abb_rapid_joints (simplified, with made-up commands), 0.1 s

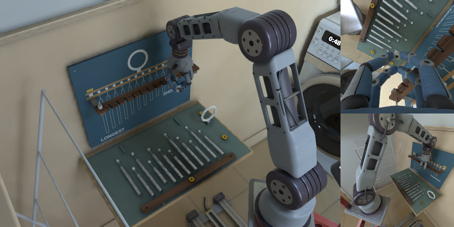R joints 44 25 94 0 61 -33, 665 -388 326, 1 0 -100, 98 -19 1, 10, tips 18 -13 146, 18 12 146, -18 6 144, -18 -6 144. Torso joints 459. Base. Camera 505 582 1165, 14 -69 -71, -98 -19 -1
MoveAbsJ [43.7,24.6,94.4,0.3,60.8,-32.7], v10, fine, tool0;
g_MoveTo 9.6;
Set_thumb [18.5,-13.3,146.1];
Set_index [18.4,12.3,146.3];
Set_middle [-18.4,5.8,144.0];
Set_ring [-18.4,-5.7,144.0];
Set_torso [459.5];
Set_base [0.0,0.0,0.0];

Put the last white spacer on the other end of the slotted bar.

MoveAbsJ [47.9,25.9,88.3,-0.1,65.2,-22.7], v300, fine, tool0;
g_MoveTo 0.0;
Set_thumb [18.5,-3.1,141.2];
Set_index [18.4,-3.5,139.8];
Set_middle [-18.4,-3.1,139.0];
Set_ring [-18.4,3.1,138.9];
